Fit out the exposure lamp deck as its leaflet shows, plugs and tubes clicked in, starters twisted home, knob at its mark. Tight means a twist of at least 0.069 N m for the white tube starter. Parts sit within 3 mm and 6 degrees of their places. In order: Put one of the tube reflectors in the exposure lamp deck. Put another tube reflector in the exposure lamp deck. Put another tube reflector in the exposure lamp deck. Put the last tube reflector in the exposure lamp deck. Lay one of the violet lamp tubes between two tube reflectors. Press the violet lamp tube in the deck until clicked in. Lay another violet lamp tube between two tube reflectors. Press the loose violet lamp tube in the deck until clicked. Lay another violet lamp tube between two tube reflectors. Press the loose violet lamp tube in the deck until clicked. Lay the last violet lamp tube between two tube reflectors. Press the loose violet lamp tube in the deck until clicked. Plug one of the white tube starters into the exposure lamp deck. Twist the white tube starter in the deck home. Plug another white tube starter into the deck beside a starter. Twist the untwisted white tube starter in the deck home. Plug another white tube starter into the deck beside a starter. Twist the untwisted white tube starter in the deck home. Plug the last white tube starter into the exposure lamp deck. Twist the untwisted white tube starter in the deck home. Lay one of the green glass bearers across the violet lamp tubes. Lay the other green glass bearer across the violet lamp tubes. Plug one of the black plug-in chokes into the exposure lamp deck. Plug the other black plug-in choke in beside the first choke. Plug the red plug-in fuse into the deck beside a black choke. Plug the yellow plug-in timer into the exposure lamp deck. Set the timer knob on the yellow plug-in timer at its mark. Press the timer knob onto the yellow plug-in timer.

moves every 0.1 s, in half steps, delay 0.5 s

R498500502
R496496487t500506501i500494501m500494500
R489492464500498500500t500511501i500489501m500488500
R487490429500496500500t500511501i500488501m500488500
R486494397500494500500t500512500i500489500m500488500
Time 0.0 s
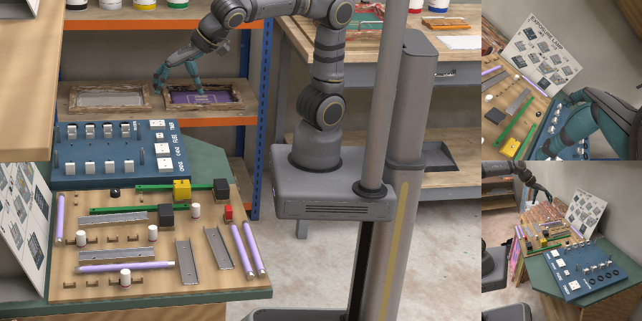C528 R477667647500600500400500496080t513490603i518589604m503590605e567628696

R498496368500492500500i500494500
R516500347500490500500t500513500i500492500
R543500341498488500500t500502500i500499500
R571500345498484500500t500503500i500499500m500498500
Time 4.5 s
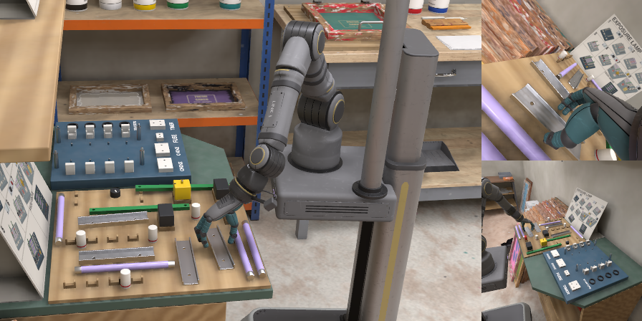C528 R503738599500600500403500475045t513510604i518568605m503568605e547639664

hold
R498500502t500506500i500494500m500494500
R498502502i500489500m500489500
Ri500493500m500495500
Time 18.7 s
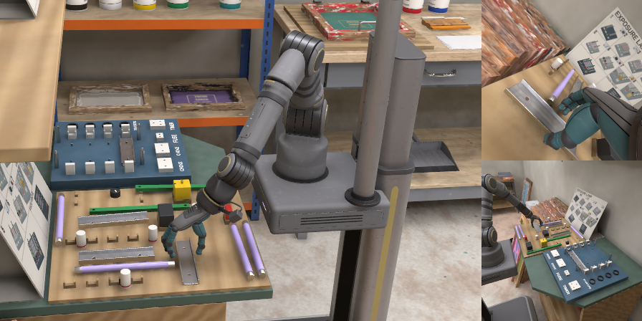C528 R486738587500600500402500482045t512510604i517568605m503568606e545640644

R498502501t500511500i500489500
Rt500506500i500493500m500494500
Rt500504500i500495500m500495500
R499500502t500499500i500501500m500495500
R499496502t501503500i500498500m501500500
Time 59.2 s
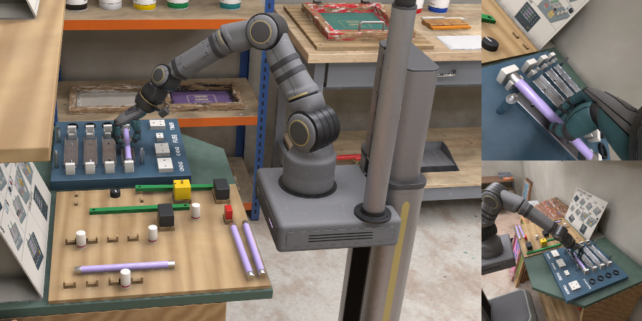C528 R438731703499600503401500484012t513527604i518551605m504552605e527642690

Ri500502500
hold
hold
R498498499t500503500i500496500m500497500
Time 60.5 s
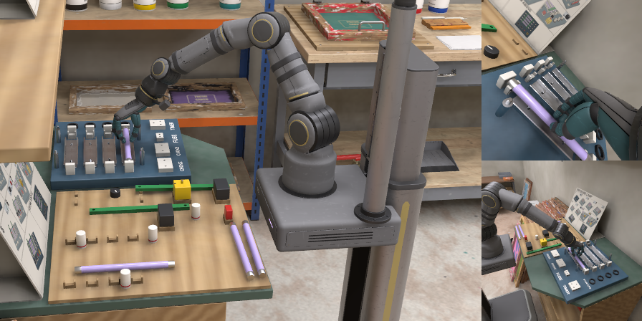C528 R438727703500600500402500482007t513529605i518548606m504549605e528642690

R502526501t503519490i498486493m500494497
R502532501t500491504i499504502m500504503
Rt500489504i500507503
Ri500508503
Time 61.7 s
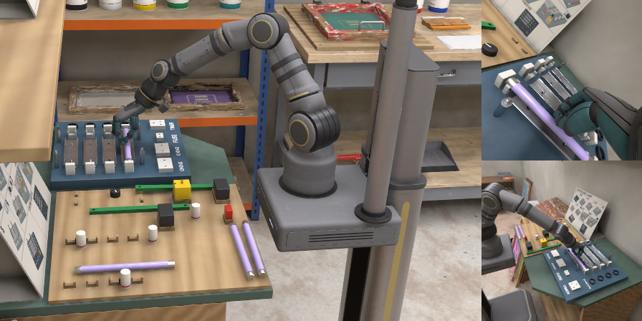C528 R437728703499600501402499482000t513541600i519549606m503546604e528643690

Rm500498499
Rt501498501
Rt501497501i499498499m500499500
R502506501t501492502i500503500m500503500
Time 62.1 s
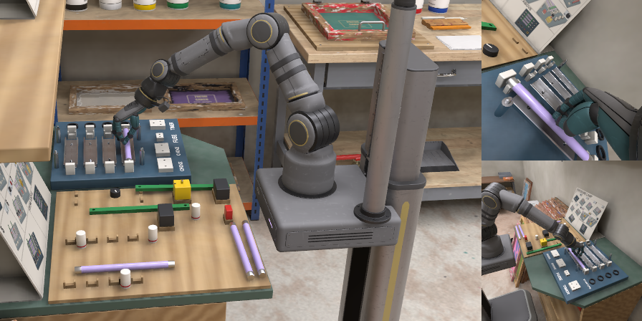C528 R437728703500600500402500482000t512542600i518546605m503547605e528642690

R502508501t501487502i500508500m500507500
R500512500t500487502i500510501m500508501
R500514500t500491501i500510501
R500514500i500507500m500503500
R500510500i500502500
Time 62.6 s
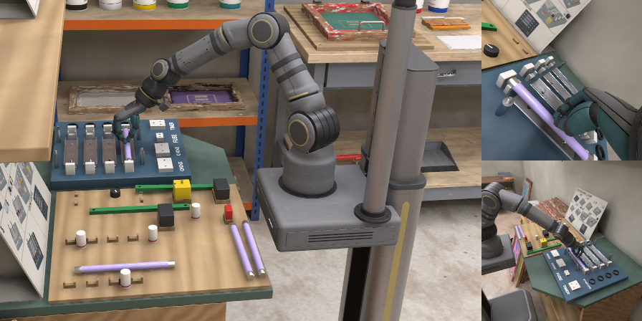C528 R438728703500600500402500482000t512536602i518546605m503548605e528642690

Ri500499500
hold
hold
Rt500503500i500498500m500498500
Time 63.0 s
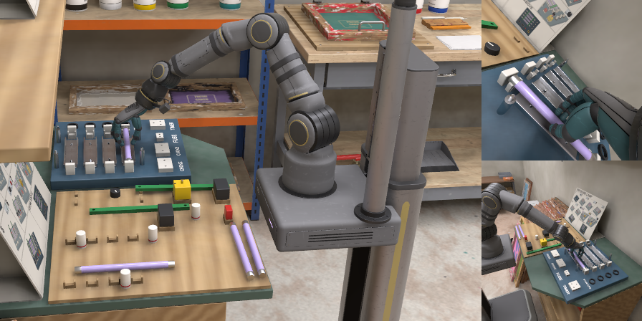C528 R438730703500600500402500482019t513524604i518557605m503556606e528643691

Rt500505500i500495500m500495500
hold
Rt500503499i500498499m500499499
R500502500t502516494i499490496m500496498
Rt503528486i499481491m501491495
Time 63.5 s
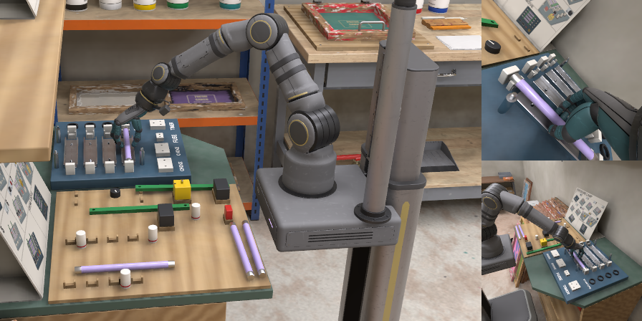C528 R438730703500600500402500482019t513524604i518556605m503556605e527643691

Rt505535479i499475488m501487494
Rt505536477i499474486m501486493
Rt506537476i498473485m500485493
R500498500i499473486
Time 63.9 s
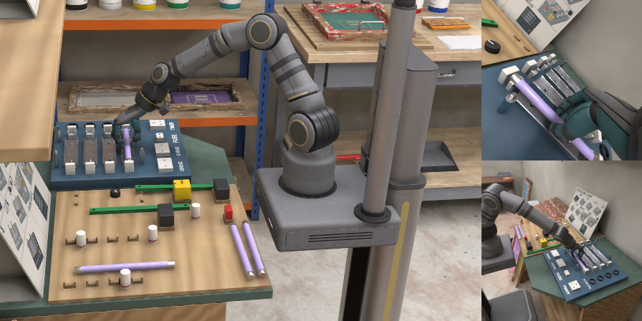C528 R438730703500600500402500482012t513528604i518553605m503553605e527643691

R498496499t505535478i499474487m500486494
R500494500t504531482i499477489m500488495
Rt504528486i499480492m500490496
Rt503524488i500483493m500491496
Rt503522491i501484494m501492497
Rt503519492i501486495m501493497
Rt502516493i499488495
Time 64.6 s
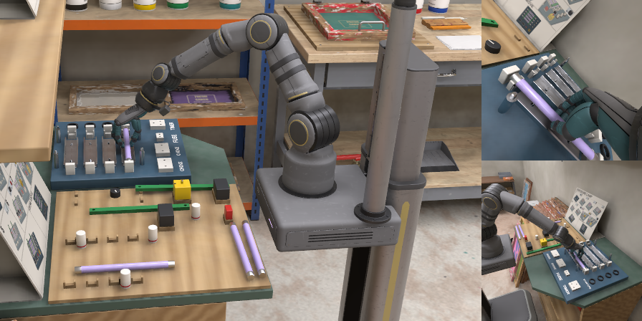C528 R438730703500600500402500482009t513530603i516552605m503552605e527643691

R500496500t501515494i499489496m500494497
hold
Rt501508498i500494498m500497499
R500498500t500501500i501500500m501500500
R501484498500498500500t500499500i500501500m500501500
R501460490i500502500m500502500
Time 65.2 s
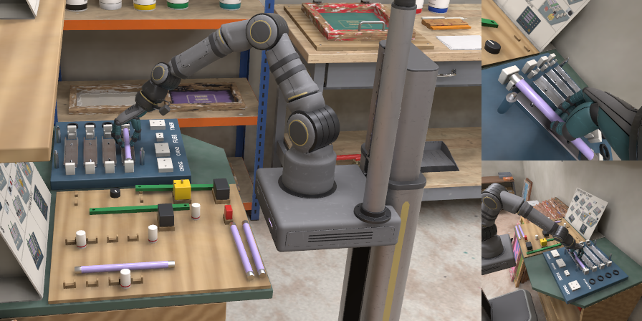C528 R438730703500600500402500482011t513529604i518552605m503553605e528643691

R503448461500490500500t500499500i500502500m500502500
R507456416500478500500t500494500i500505500m500505500
R510476371500464500500t500493500i500504500
R513490339500454500500
R516498323500444500500
R516498317500438500500
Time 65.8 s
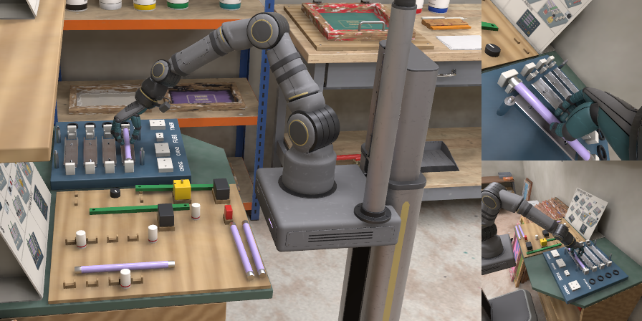C528 R438726701500600500402500481014t513528604i518554605m503555605e529641689

R517500315498432499500t500499501
R517500315498428499500
R517500315498426499500
R517500315500424500500
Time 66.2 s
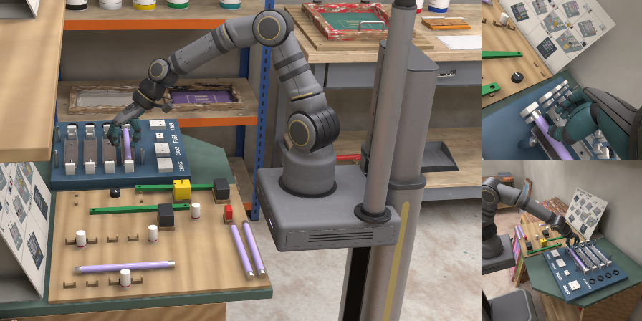C528 R440723679500600501409500459025t513521604i518558605m503559605e531638684

R517500315500424500500
R517498315500424500500
R516498317500428500500
R515500319498432499500
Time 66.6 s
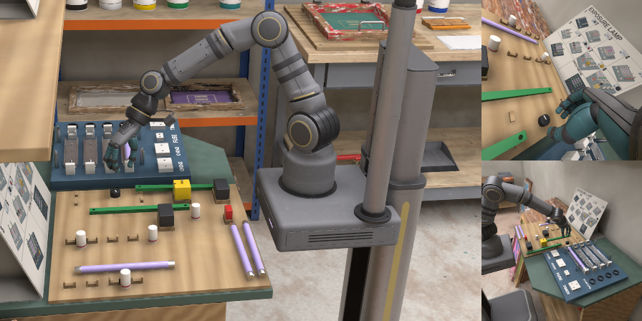C528 R442723652500600500427500431026t513520605i518558605m503559605e528638681

R515500327498438499500
R515500340498444501500
R513500353499452502500
R512502370499460502500
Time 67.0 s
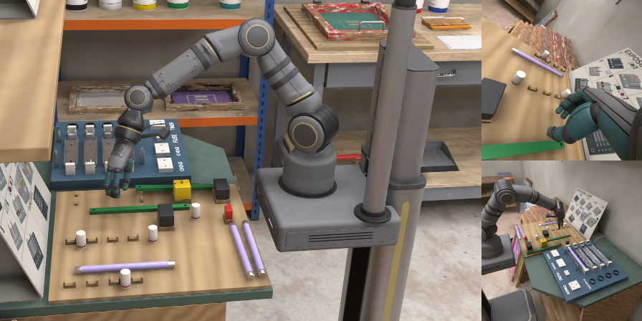C528 R445723622500600501463501407026t513520605i518558605m503559605e519643677

R511510388500468500500
R508522411500476500500
R506532439
R502538465499492502500
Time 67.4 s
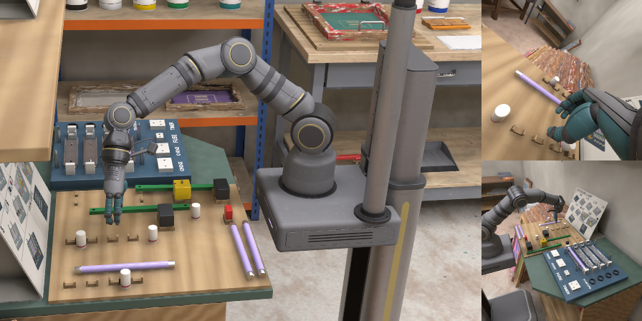C528 R447723594500600500497500400026t513520605i518558605m503559605e508652665

R502532486
hold
hold
R499502502
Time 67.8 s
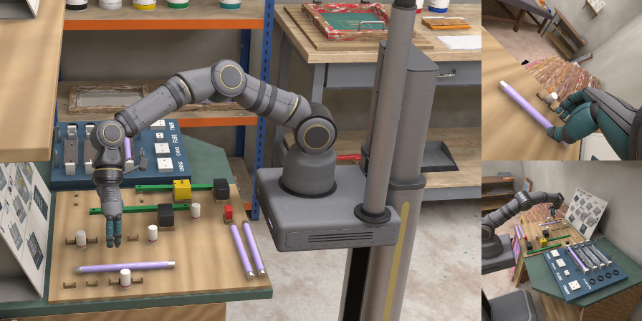C528 R449725576500600501515501401026t513520605i518558605m503559605e502662652

hold
hold
R499498502
hold
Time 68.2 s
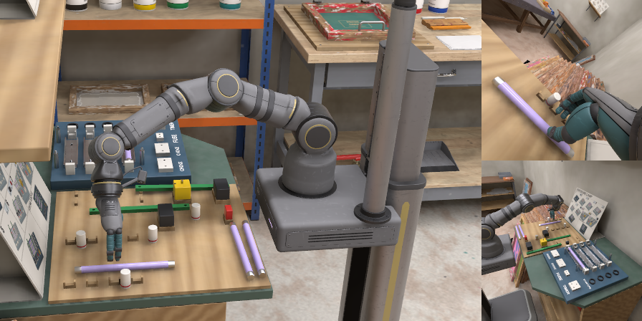C528 R449730573499600500517500401026t513520605i518558605m503559605e500666649

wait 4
R499498502
hold
hold
R517508507499500498500
R532520512499498498500
R536532513
R528540511
R515542507
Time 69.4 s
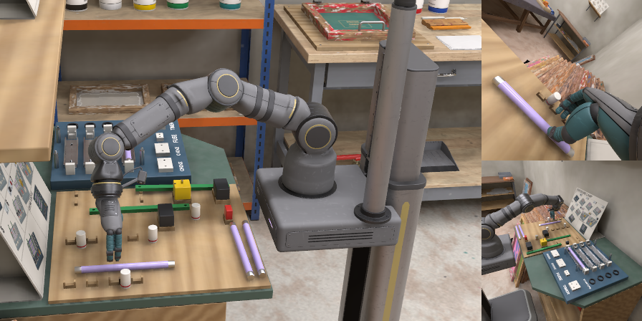C528 R449730573499600500517500401026t513520605i518558605m503559605e500666649

R507536504
hold
R501510502
R499502502
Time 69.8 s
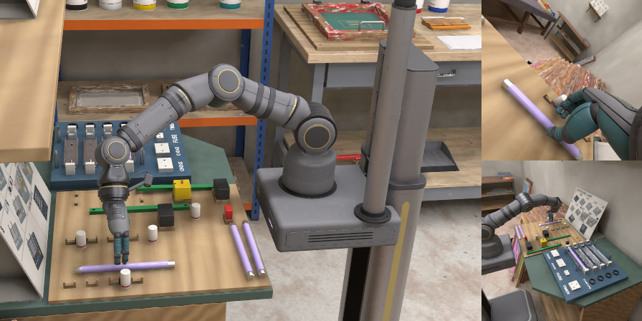C528 R454734575500600500518500402026t513520605i518558605m503559605e501664652

hold
hold
hold
R500500500t500506500i500496500m500495500
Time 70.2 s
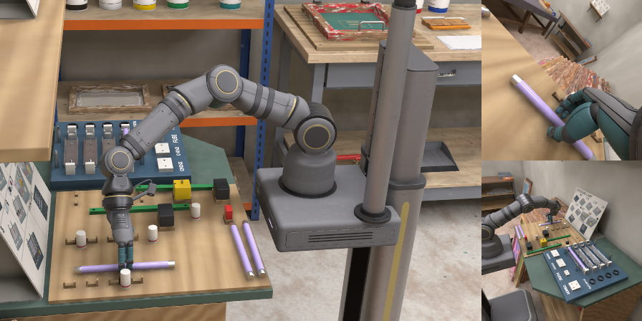C528 R455738575500600500518500402026t513520605i518558605m503559605e500665652

hold
Rt500506500i500496500m500495500
R499500502t500505500i500495500m500495500
Rm500495500
R499496502t500502499i500499500m500500499
R499478502t500508497i499497499m500499499
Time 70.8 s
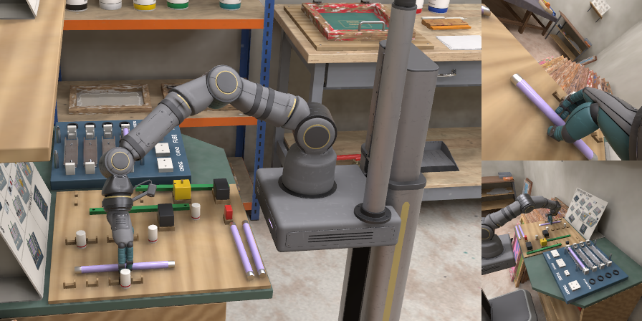C528 R455739575500600500518500402019t513524605i518556605m503556605e500666652

R498454506500504500500t501513496i499494498m500498499
R496424520500508500500t501513495i499493497m500496498
R492406541500516500500t501513496i500491497m500495498
R481410582500532500500t501512496m500494498
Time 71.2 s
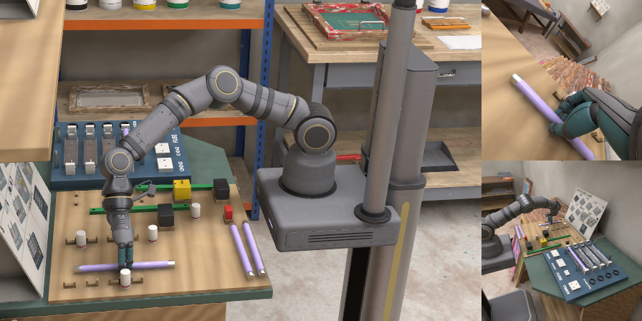C528 R455739575500600500518500402013t513526605i518553606m503552605e500666652

R471426623501548498500
R464454654501564498500
R459478669501574498500
R460492672500582500500
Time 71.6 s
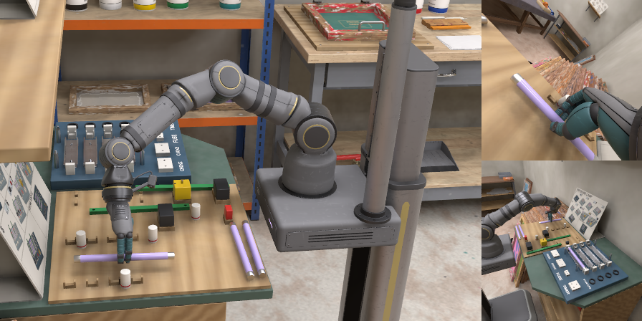C528 R454729578500600500514500401011t513529604i517553605m503553605e502660654

R459498669500584500500
R460500666502586501500
R461500664501586498500
R461500664500584500500
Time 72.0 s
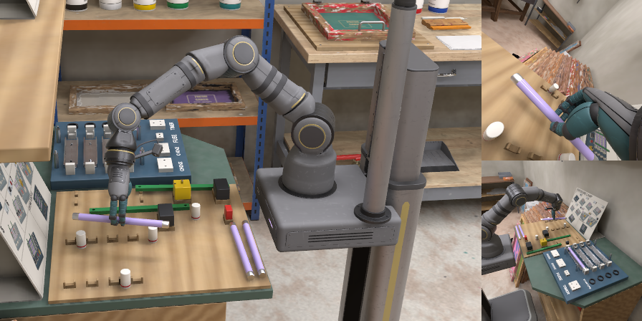C528 R449720596500600500489500401011t513529604i518552605m503552605e509650663

R461500664500582500500
R462500658502578501500
R465498650502570501500
R467498636502560501500
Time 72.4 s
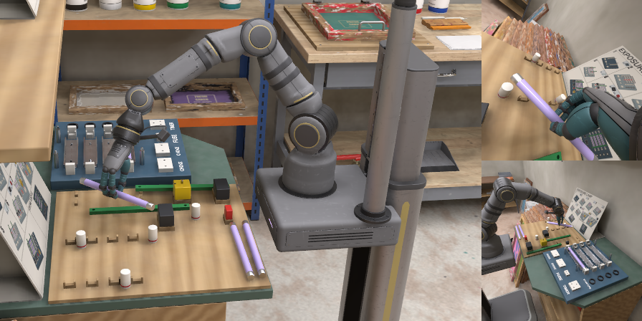C528 R443720623500600500445500417011t513529604i518552605m503552605e520641672

R470498625502550501500
R474500607500540500500
R479500590500530500500
R486500559500520500500
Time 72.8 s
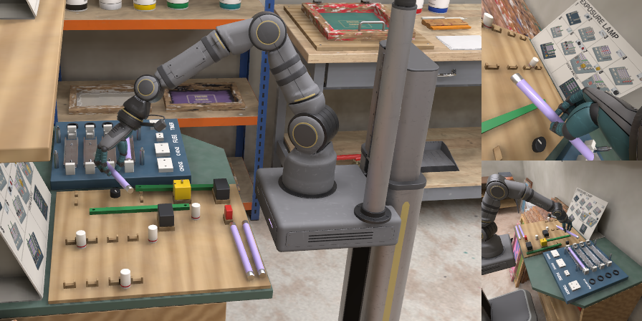C528 R437720649500600500413500450011t513529604i518552605m503552605e526637674

hold
hold
hold
hold
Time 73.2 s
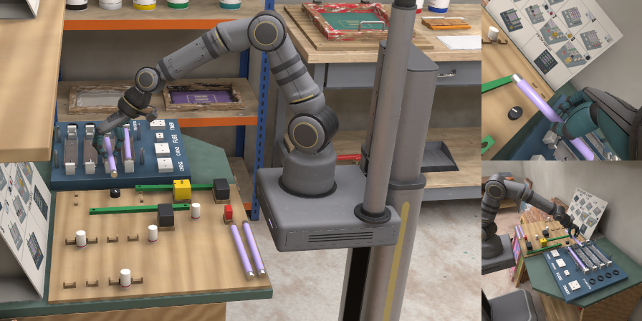C528 R432720668500600500403500476011t513529604i518552605m503552605e527637675

hold
hold
R498500499
hold
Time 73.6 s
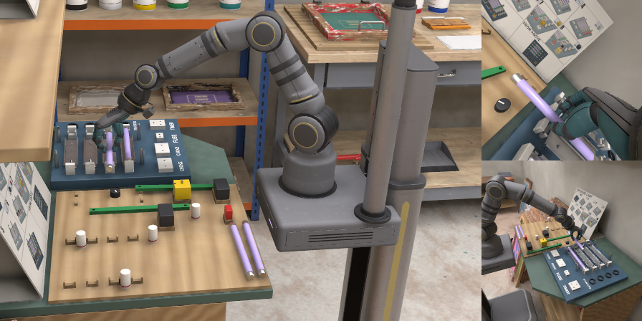C528 R431720674500600500402500482011t513529604i518552605m503552605e526638675

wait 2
R500500500 B500499500
B500491500
R500500500 B500476500
B500460500
B501450500
B501449499
B501455499
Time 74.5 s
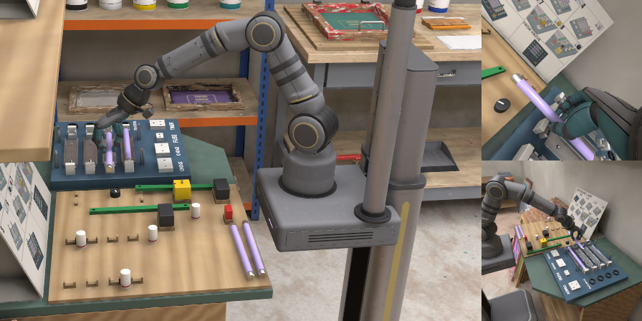C528 R431720674500600500402500482011t513529604i518552605m503552605e526638675

B500469500
B500486500
hold
hold
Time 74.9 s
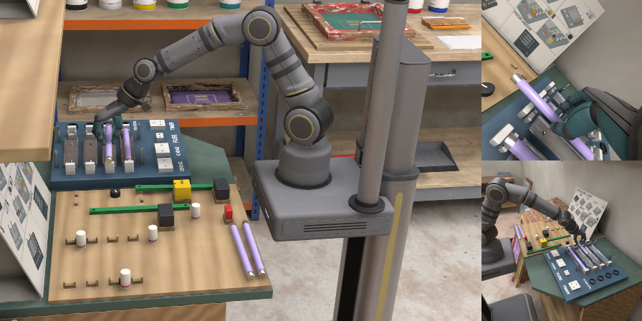C528 R427720691500600500402500482011t513529604i518552605m503552605e522638695

hold
hold
hold
hold
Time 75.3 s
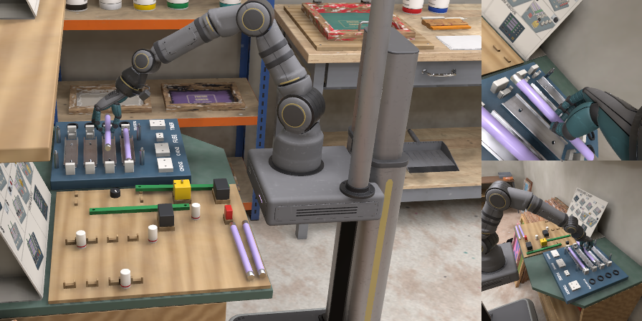C528 R425720702500600499402500482011t513529604i518552605m503552605e520638703

R498514499
R499528498
R499528498
hold
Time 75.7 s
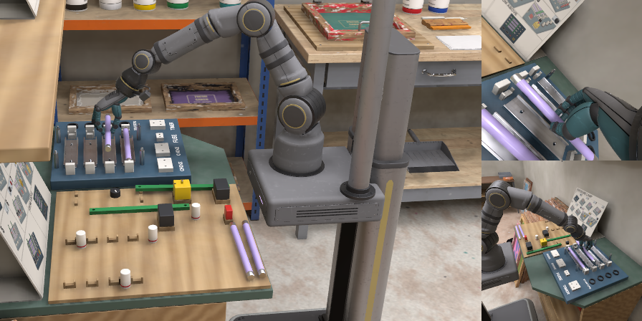C528 R425720701500600500402500482011t513529604i518552605m503552605e520638703

hold
hold
hold
hold
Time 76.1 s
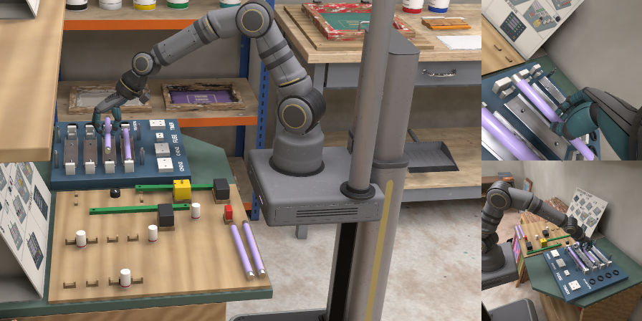C528 R425722701500600500402500482011t513529604i518552605m503552605e520638703

hold
R500516500502498501500
R502532499t500511496
R502540499
R502536501
R500524500
hold
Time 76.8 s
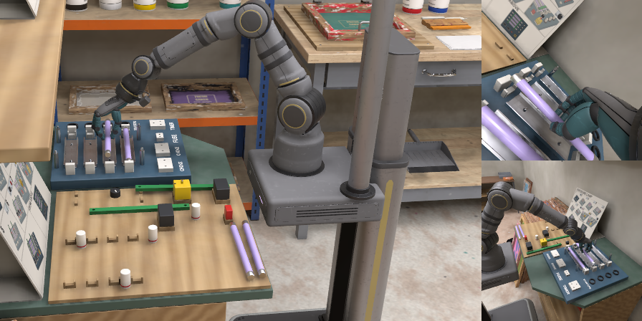C528 R425724701500600500402500482011t513529604i518552605m503552605e519639703

hold
hold
hold
R500488500
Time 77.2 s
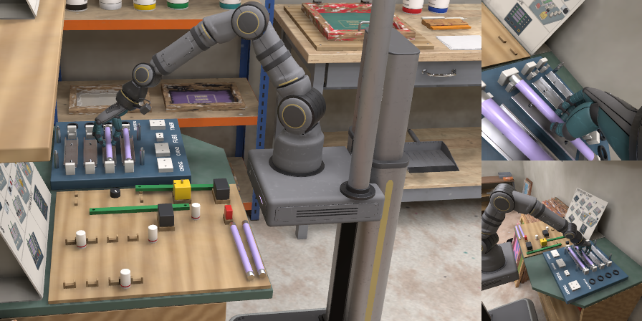C528 R425730701500600501402500481011t512528604i518552605m503552605e517641705

R500478500
R500472500502500501500
R498474499
R498482499502502501500
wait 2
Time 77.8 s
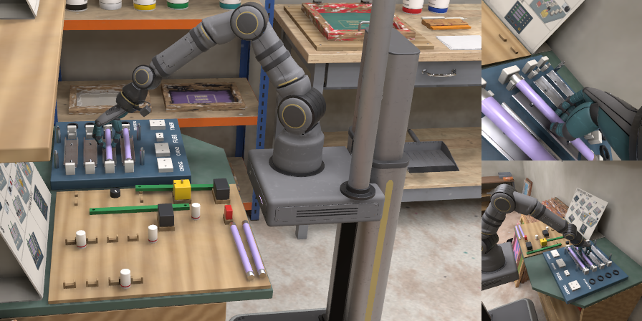C528 R425730700500600501402500481011t512528604i518552605m503552605e517641704

hold
hold
hold
hold
